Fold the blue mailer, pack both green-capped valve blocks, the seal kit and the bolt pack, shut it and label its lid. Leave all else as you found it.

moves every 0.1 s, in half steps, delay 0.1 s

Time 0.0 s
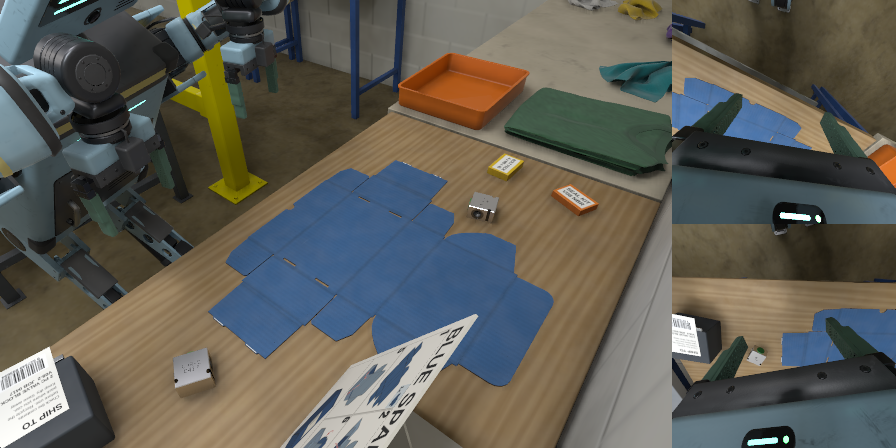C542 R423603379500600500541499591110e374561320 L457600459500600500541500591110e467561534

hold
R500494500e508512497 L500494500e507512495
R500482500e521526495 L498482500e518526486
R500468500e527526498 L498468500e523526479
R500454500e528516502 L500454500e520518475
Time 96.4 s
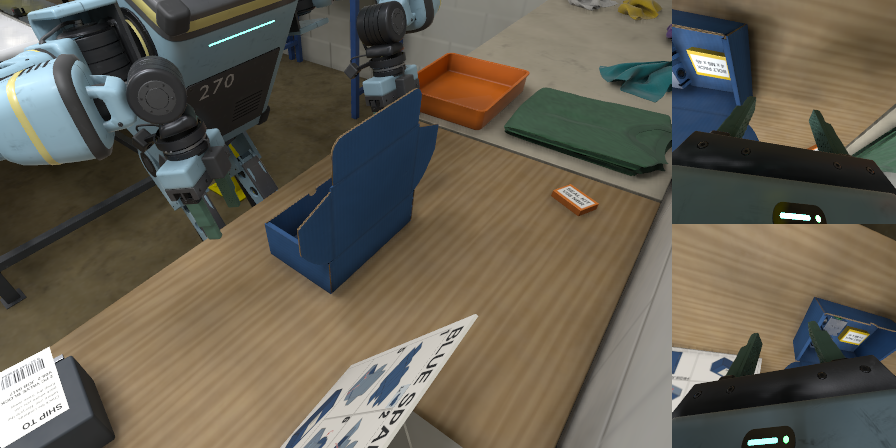C542 R454610379520598496519500598066e369562360 L532616450520595477570502571079e554552528

L598504538488504488500
L606506509490504488500
L609508485490504488505e499512524
L611508471490502488500
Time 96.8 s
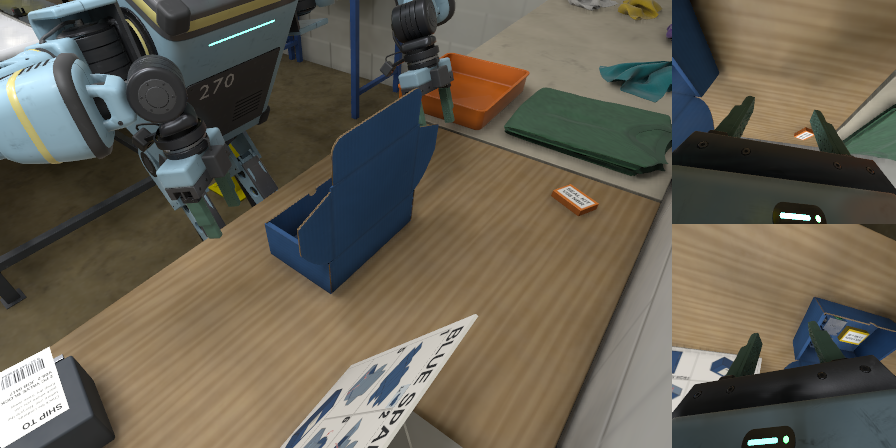C542 R454610380520598496519500598066e369562360 L554617456527591468573502569084e555557547

L609506469490502488500
L609508469490504488500
L609508469488504488504
L609508469488504488500e503512480
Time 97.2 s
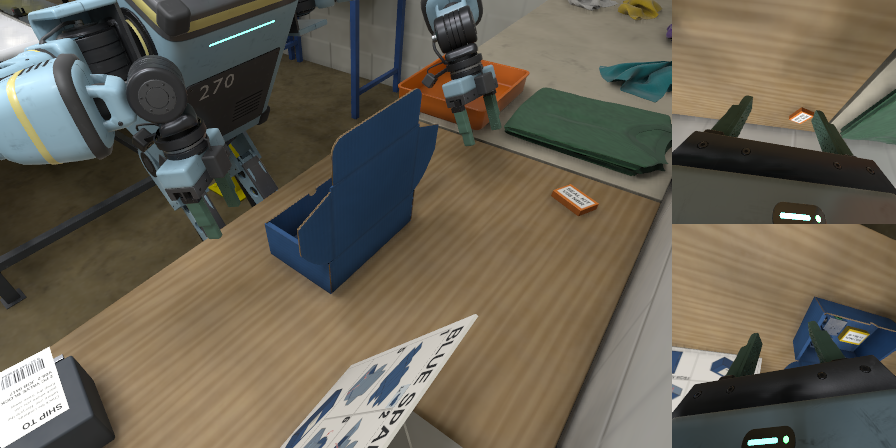C542 R454610380520598496519500598066e369562360 L574618451533587462574501567084e555560548

L609508469488504488503
L610506467488504488500
L607510469490502488500
L599504470490502488500
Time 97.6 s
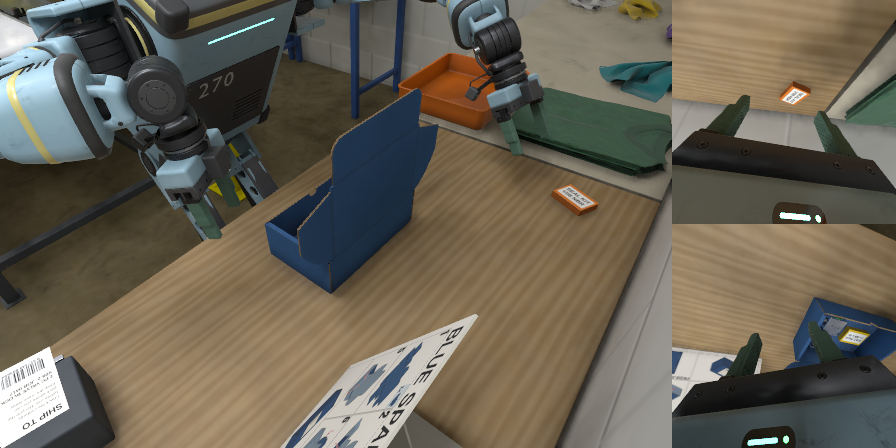C542 R454610380520598496519500598066e369561360 L601620443539579453577501564091e556563542

L582504475489502490500
L549502483
hold
hold
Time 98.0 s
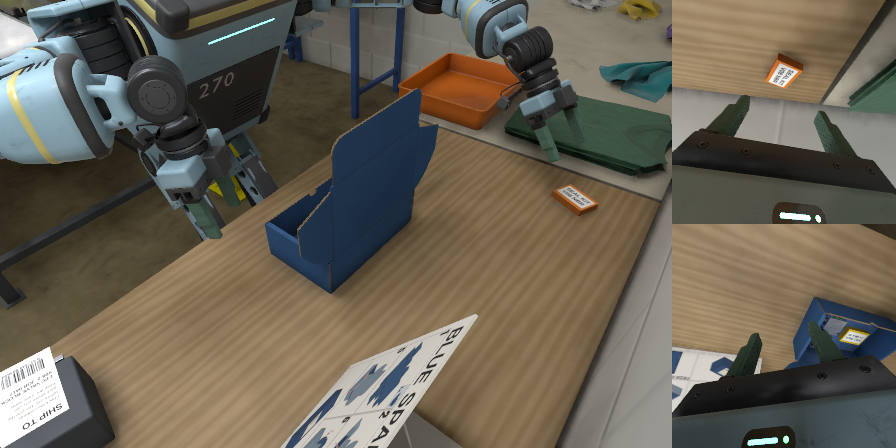C542 R455610380520598496519500598066e369561360 L616621440542575448577500563091e556568535

hold
hold
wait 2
L498498498
hold
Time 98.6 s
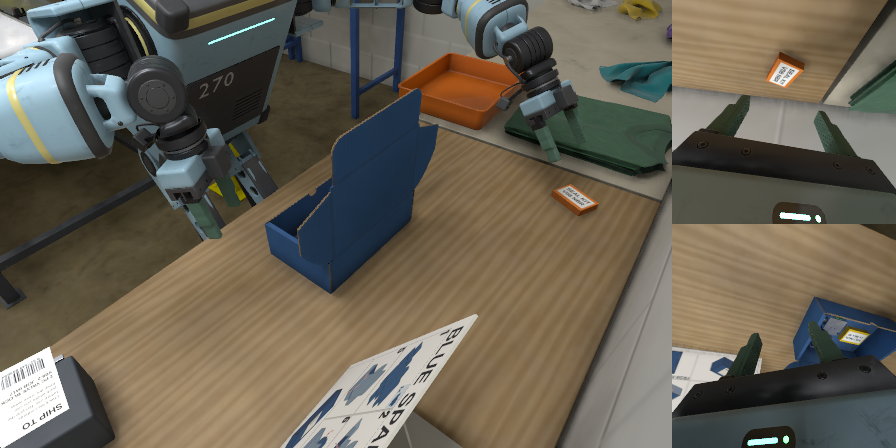C542 R455610380520598496519500598066e369561360 L615621439543574448577500564091e556568534

hold
hold
L506524485498502498500
L514548470496502497497
L517562464496502497500
